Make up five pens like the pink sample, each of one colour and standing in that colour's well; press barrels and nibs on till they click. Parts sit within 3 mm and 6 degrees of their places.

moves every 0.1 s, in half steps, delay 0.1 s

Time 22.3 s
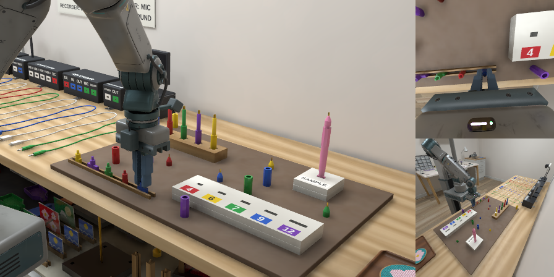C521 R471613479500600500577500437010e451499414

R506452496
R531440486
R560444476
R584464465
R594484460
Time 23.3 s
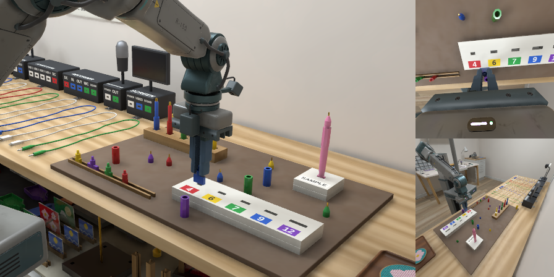C521 R508599463500600500577500436010e456508400

R599500458
R596504459
R589510461501500498500
R571514471
R548512482
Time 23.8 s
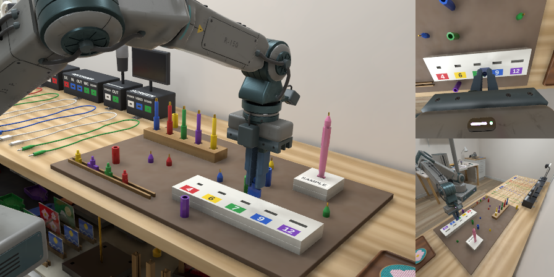C521 R530601453500600500577500436010e465520399

R522508491
R508502496500500500500
hold
hold
hold
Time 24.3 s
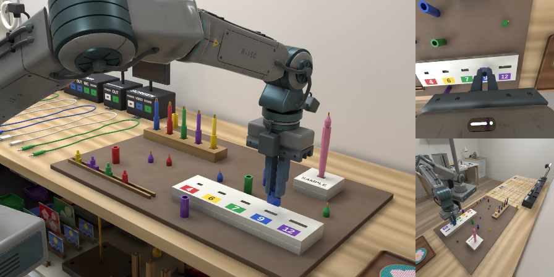C521 R535602452500600500577500436010e467522400

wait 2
R498502499
R497504497498502499500
R496506494
R495508496
R497508497
R499510497498502499500
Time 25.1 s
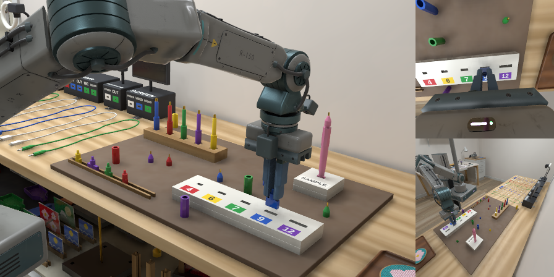C521 R534604451500600499577499436010e466522399

R499510497
R498510499500500500500
R500510500
R500512500
R499512502
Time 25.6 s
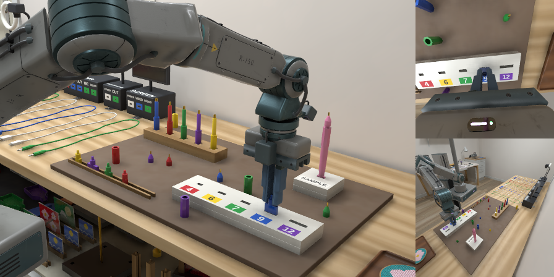C521 R534606450500600499576499435010e467523399

R500512500
R500512500
R500510500
R500506500
hold
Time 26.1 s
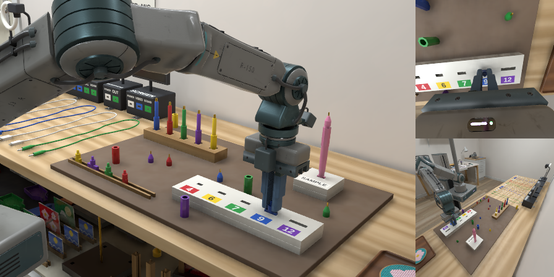C521 R534609450500600499576499435010e468524399

hold
R500500500500500500524
hold
hold
hold
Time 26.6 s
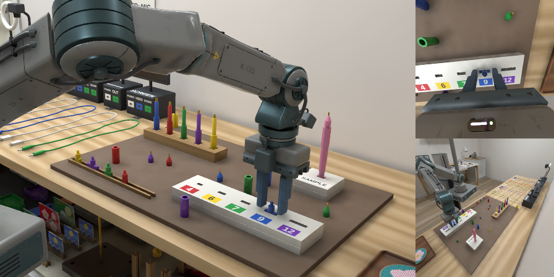C521 R534609450500600499576499435034e468524399

R500494500
R497474501
R487454506
R459452519
R431464536
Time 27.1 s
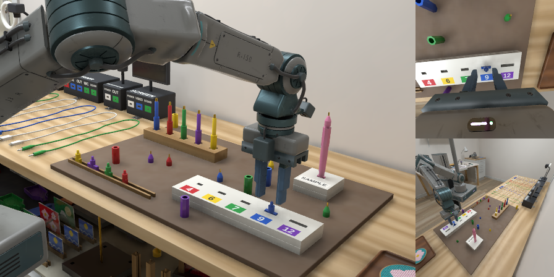C521 R530602452501600499576499435034e464519399

R413482544
R405498548
R403506549
R404506550e470460518
R404506550502498501500e471462521
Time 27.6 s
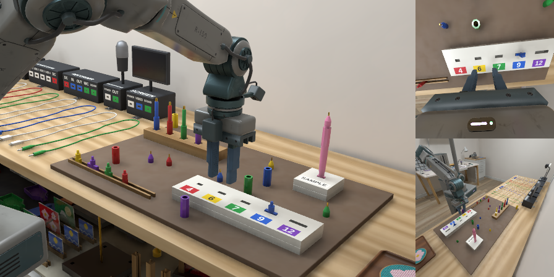C521 R506601465501600499576498435034e455507401

R404506551
R404506550
R404506550
R404506550
R405508548
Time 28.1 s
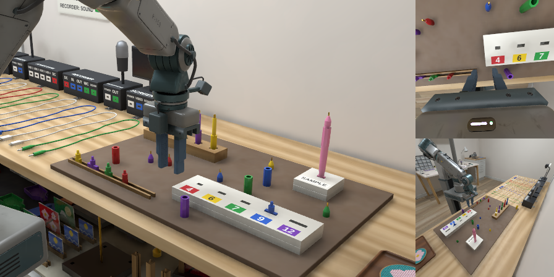C521 R480602478501600499577499436034e449498409

R408512547
R415514543
R434514535
R455512524
R479508511
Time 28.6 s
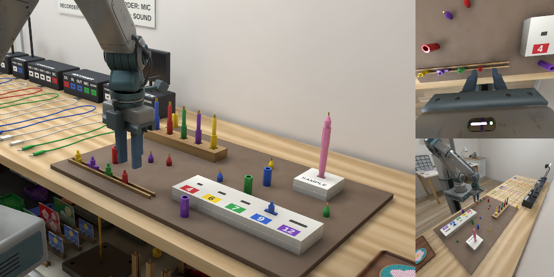C521 R461606488501600499577499436034e446494419

hold
hold
hold
R500512500502498501500
R500524500
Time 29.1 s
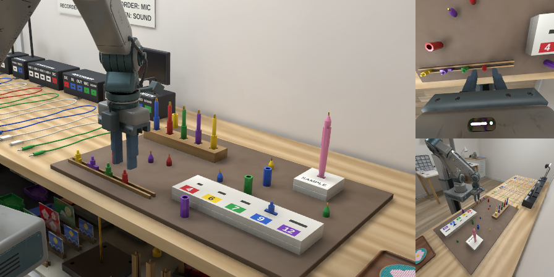C521 R460607488500600500577500437034e447495419

R500530500
R500526500
R500518500
R501508498
R500502500
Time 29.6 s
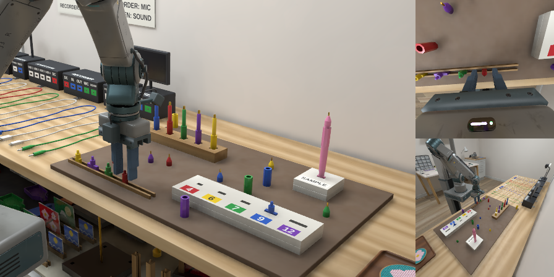C521 R460613488500600500578500437034e450497421

hold
R500500500500500500466
R500500500
hold
hold
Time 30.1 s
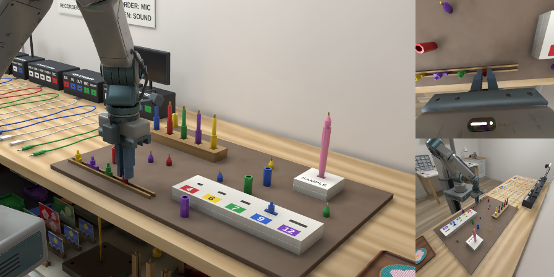C521 R460613488500600500578500437010e450497421

hold
hold
R500480500
R507458498
R528444493
R552442487
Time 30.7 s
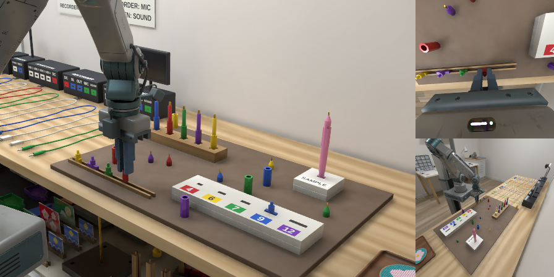C521 R461607488500600500578500437010e447495418

R577460484
R589482478
R598494477
R598498477
R593506479
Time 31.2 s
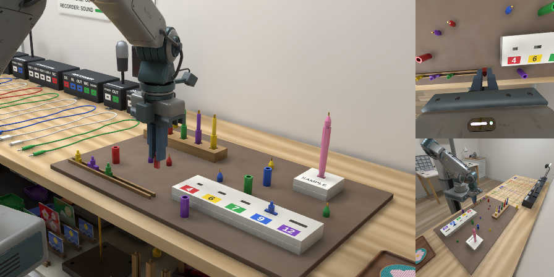C521 R483599483500600500577500437010e452501411

R584512480
R566514484
R544512491
R522506498
R507502498
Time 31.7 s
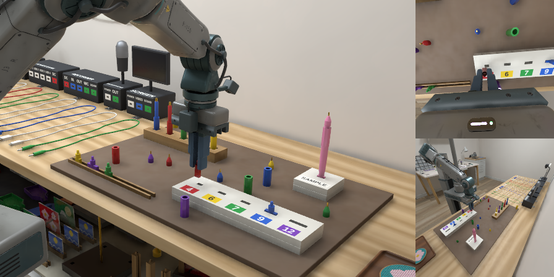C521 R501602479500600500577500437010e459508410

hold
hold
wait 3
R498502499
R497506497
R497510497500498500500
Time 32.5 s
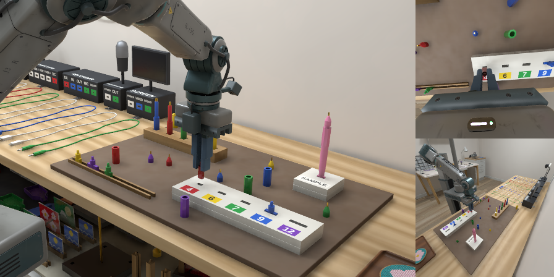C521 R501603479500600500577500437010e459508409

R499512497
R500512500
R500510500
R500510500
R500510500
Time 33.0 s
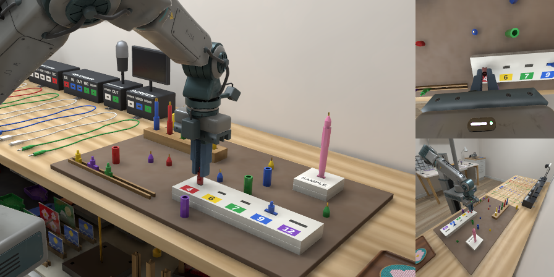C521 R500606478500600500578500437010e460509409

R500512500
R500512500
R500512500
R500510500
R500506500
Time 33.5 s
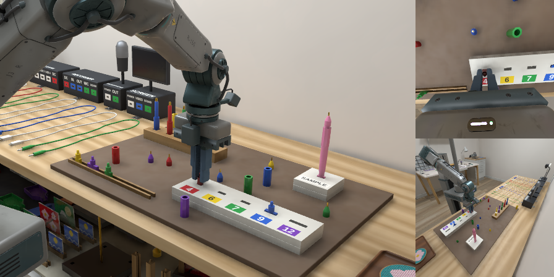C521 R501609478500600500578500437010e461510410

hold
hold
R500500500500500500524
hold
hold
hold
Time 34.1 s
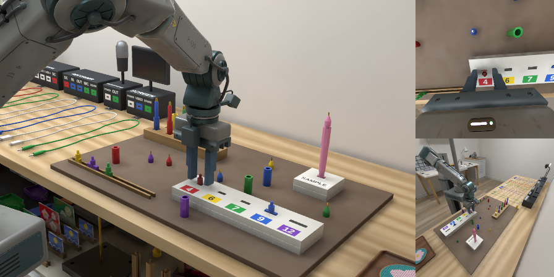C521 R501609478500600500578500437034e462510410

R497490501
R497468501
R483454506
R456452515
R429466525
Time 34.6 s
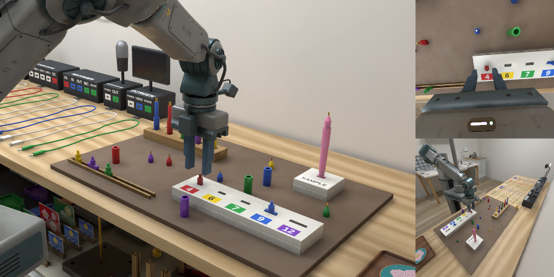C521 R496601480500600500578500437034e457506409

R411488531
R406506535
R406510535499502502500
R406510535
R406512535
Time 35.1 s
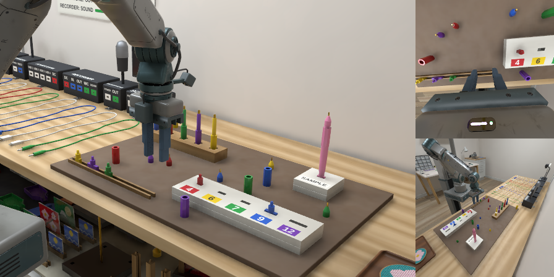C521 R472601489500600500577500437034e450497416

R406514533
R411518533
R426518528
R447514521
R468508511
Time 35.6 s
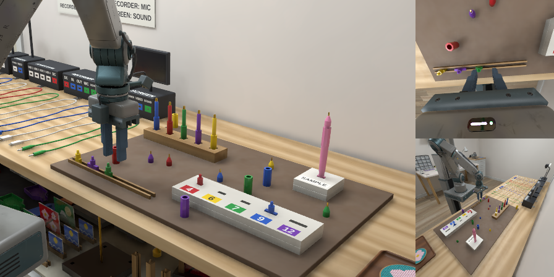C521 R451605496500600500577500437034e446493426

R486504503500500500500
hold
hold
R502512501
R501526503
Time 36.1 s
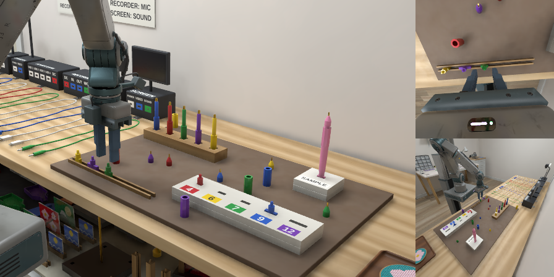C521 R449607497500600500577500437034e446493428

R501530503
R500526500
R500518500
R500510500
hold
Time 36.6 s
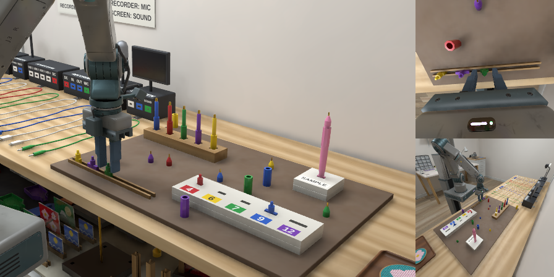C521 R449613497500600500577500437034e449496431

hold
R500500500500500500466
hold
hold
hold
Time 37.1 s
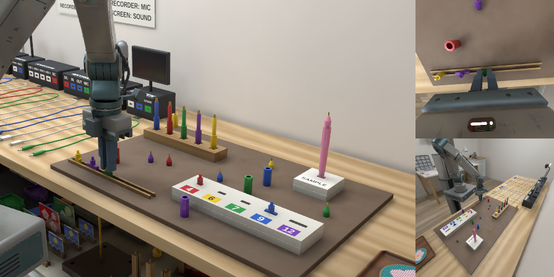C521 R449613497500600500577500437010e449496431

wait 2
R503476499
R508452496
R532440484
R560446471
R582466458
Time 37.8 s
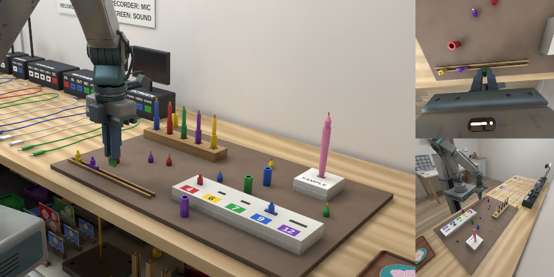C521 R456602494500600500577500437010e445493422

R592486453
R597498451
R597500451
R597498453
R599498454
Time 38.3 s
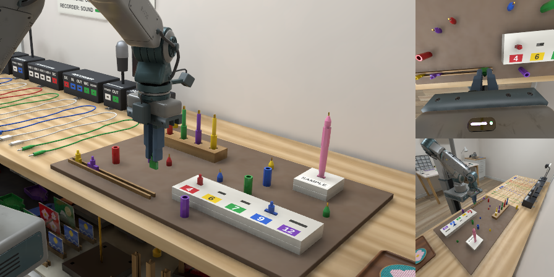C521 R481600481500600500577500437010e450499410

R597500453
R597500451
R597498451
R599500454
R596506455
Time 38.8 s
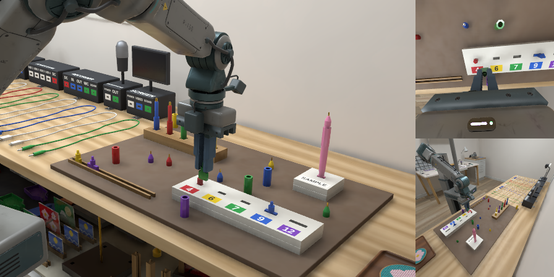C521 R507600469500600500577500437010e458509403

R589510457
R568512466
R547512477
R523508489
hold
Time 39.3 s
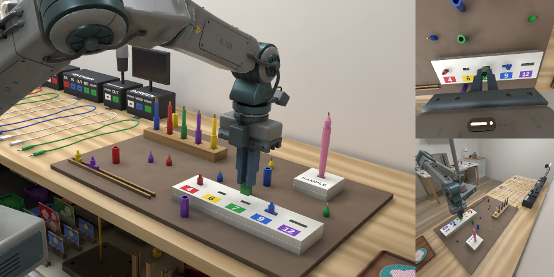C521 R524602461500600500577500437010e464517402

hold
hold
R500500500502500501500
hold
hold
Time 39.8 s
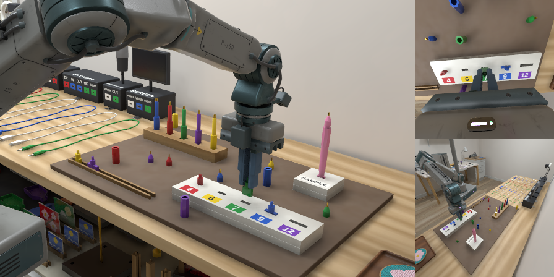C521 R524602461500600500577500437010e464517401

hold
R498502499
R497506497
R496508494
R498510495
R499510497
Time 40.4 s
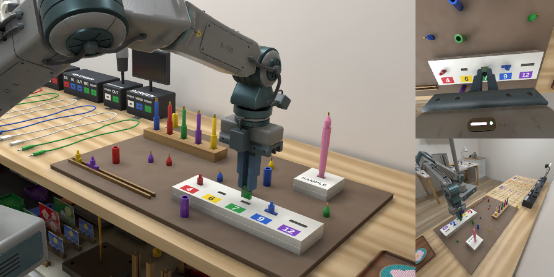C521 R523604460500600500577500437010e464517400

R498512499
R500512500
R500512500
R500512500
R500512500
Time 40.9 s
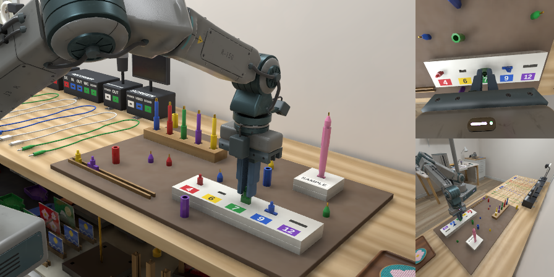C521 R523607460500600500577500437010e465518400

R500510500
R500510500
R500508500
hold
R500502500
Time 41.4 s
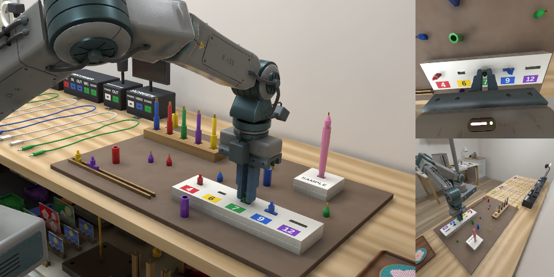C521 R523609460500600500577500437010e465519400

hold
hold
R500500500
R500500500500502500524
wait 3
R500498500
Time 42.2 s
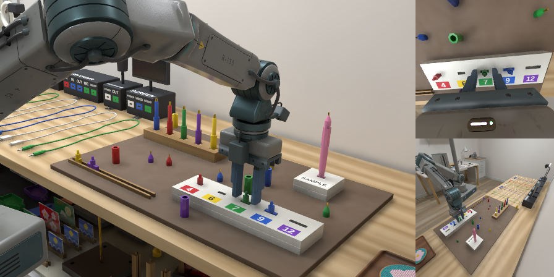C521 R523609460500600500577500436034e465519400

R497484501
R495462502
R474452514
R444456530
R419474544
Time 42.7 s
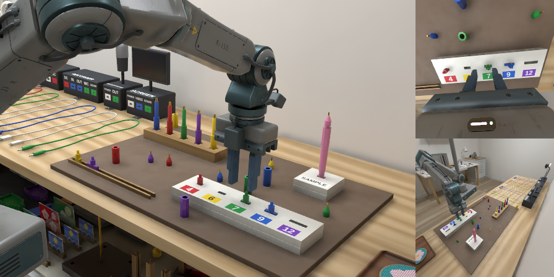C521 R517601463500600500577500436034e461513401

R409492549
R406502552
R403504553
R403506553
R406506552500498500500
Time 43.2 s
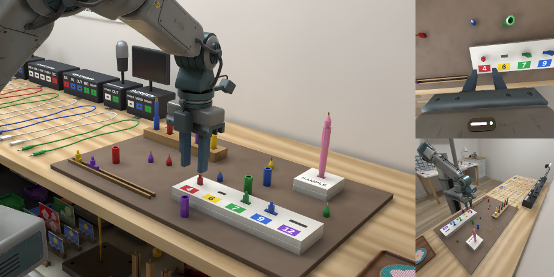C521 R492601476500600500577500436034e454503407

R406504552
R404504551
R404504551
R406506552
R406506552
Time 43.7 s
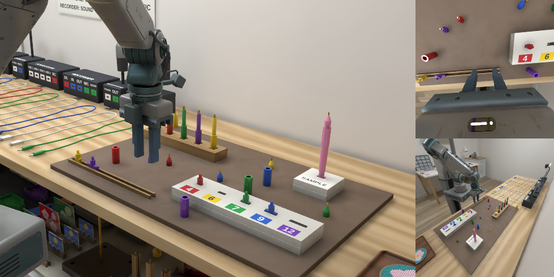C521 R467602490500600500577500437034e448496418

R406504552
R408506553
R410512552
R424516542
R445514528
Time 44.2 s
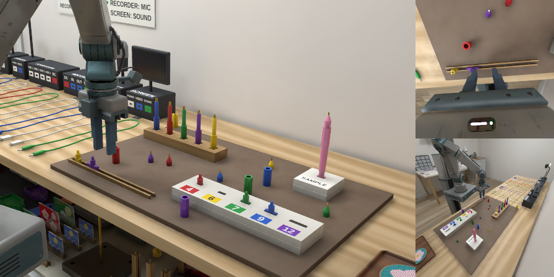C521 R443605503500600500577500437034e445493433

R468508516
R487504506
hold
hold
R502502501
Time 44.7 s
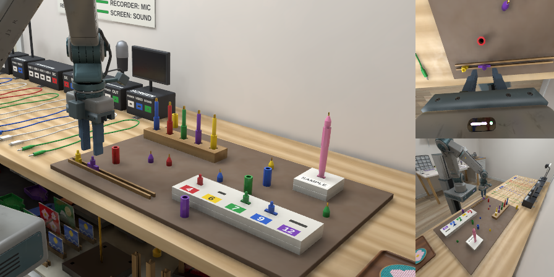C521 R439606505500600500577500437034e445493436

R501512503
R501524503
R499530502
R500526500
R500518500
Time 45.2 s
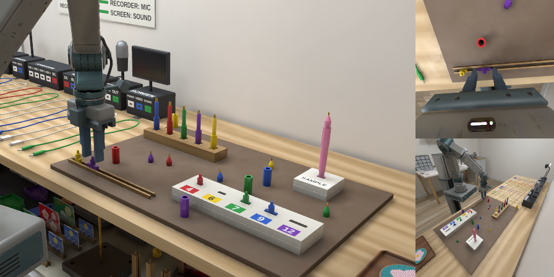C521 R439611506500600500577500437034e447495439

hold
R500504500
hold
R500500500500500500466
hold
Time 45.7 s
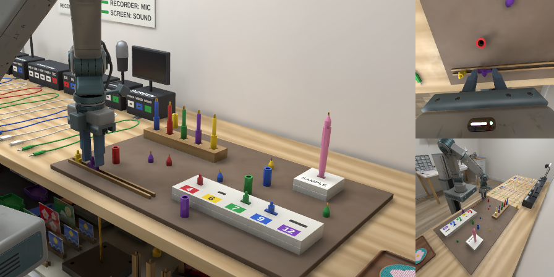C521 R439613506500600500577500437032e448495440

hold
hold
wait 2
R501476498
R506454496
R530442483
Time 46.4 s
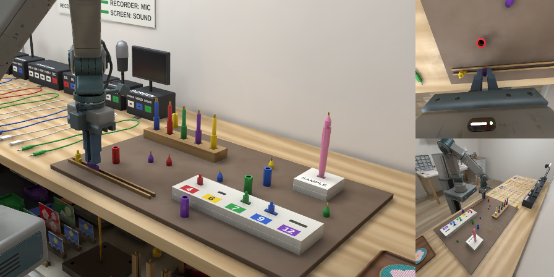C521 R439609506500600500577500437010e446493437

R554444469
R575462453
R586484447
R591496446
R593498445
